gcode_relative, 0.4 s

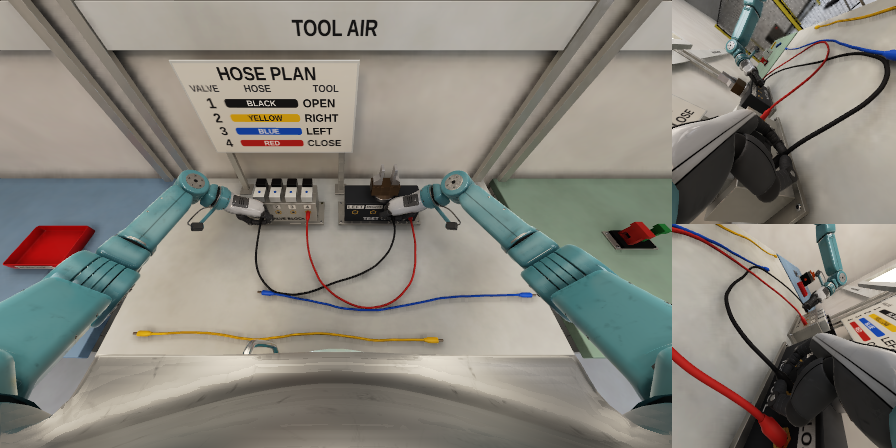R 533 -177 51, 28 12 -95, -2 99 12, 1, tips 20 35 105, 20 58 107, 6 45 62. L 512 234 50, 14 -10 -98, -6 99 -11, 0, tips 18 -38 105, 19 -55 108, 7 -45 63. Base. Head 0 55. Camera 106 0 635, 57 0 -82, 0 -100 0

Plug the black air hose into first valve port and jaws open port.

T1 G91 G1 X8.4 Y-1.0 Z1.0 A-0.1 B-1.5 C-0.2 S0.5
T1 M100 (thumb) 0.7 1.3 -2.2
T1 M100 (index) 0.4 0.2 0.0
T2 G91 G1 X2.8 Y0.3 Z0.4
T2 M100 (thumb) 0.3 -2.6 -2.1
T2 M100 (index) 0.8 2.3 -2.2
